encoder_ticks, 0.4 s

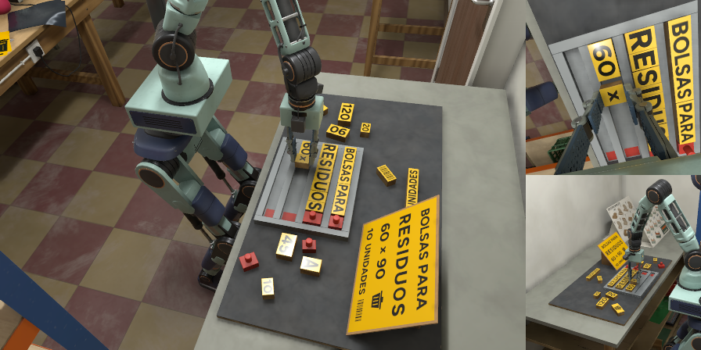R joints -19 26 -38 129 30 33 47, 386 -94 74, 0 0 -100, 100 1 0, 37. Torso joints 364. Base. Camera 558 -835 869, -24 61 -75, 96 28 -8
1831,2349,1610,3514,2391,2427,2588,37,364,0,0,2048

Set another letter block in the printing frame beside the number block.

1832,2356,1621,3518,2402,2416,2586,28,364,0,0,2048
